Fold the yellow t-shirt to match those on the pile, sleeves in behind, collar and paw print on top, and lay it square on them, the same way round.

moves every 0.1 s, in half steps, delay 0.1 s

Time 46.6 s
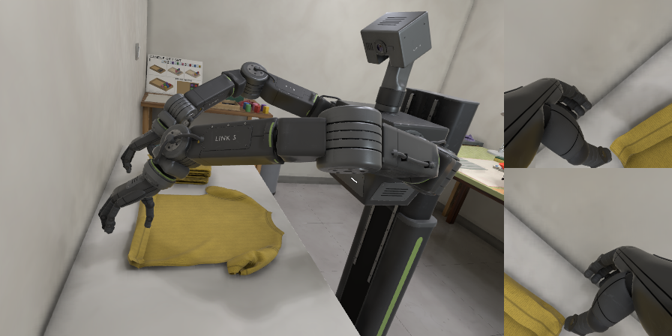C522 R437595447500600500403500476055t512505605i518573605m503573605r489573602l477575592e506529509 L452595381500600500597500524055t513494604i518427605m503427605r490427602l477425591e543530358

R558508506501500494500 L553508528501500494500
R569508509501500492500 L563508533503500492500
R575510510503500490500 L569508535503500490500e515482488
R578512508503500490500 L572510538503500488500e515482490
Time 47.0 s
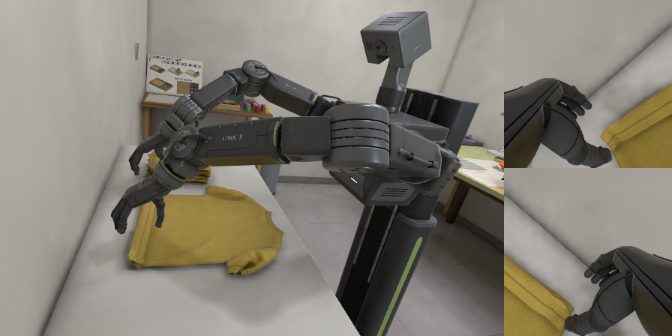C522 R445596448503600500403503476055t512505605i518573605m503573605r489573602l477575592e508527514 L460596385502600500597497524055t513494604i518427605m503427605r490427602l477425591e546528356

R582512509503500488500 L574512538503500488500e515482490
R584512509503500488500 L576512540503500488500e513484491
R586512509503500488500 L578512540503502488500
R583512511503500488500 L576512540503502488500
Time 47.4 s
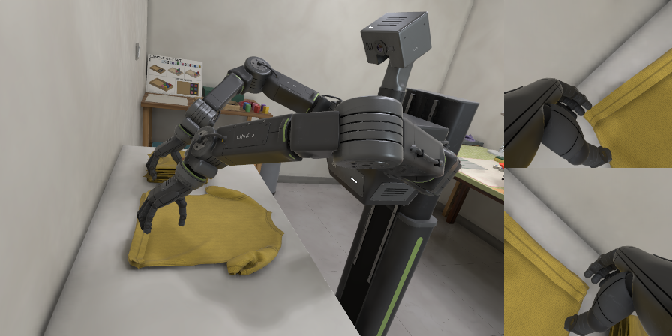C522 R457598449508600502403508476055t512505605i518573605m503573605r489573602l477575592e509524518 L471598391508600502597492524055t513494604i518427605m503427605r490427602l477425591e549525354

R581512511501500490500 L574512538503502490500
R577510510501500490500e503508524 L570510538503500490500
R571510510501500490500e502514522 L567510533501500490500
R566510507503500490500 L559508530501500490500
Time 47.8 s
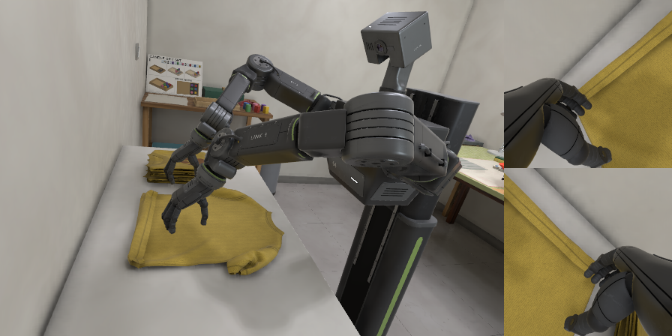C522 R468600450512599503404513477055t512505605i518573605m503573605r489573602l477575592e510523521 L481600396513599503596487523055t513494604i518427605m503427605r490427602l477425591e550524353

R546506505 L542506523
R528504503
hold
L506500503
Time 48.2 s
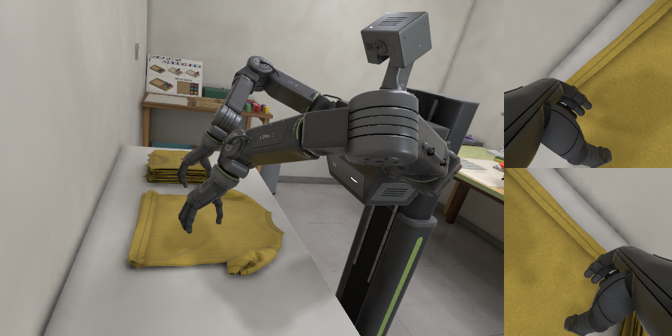C522 R476601451516599504404517477055t512505605i518573605m503573605r489573602l477575592e511525523 L488601400517599504596483523055t513494604i518427605m503427605r490427602l477425591e551523352

hold
hold
R502498500
hold
hold
R500498498
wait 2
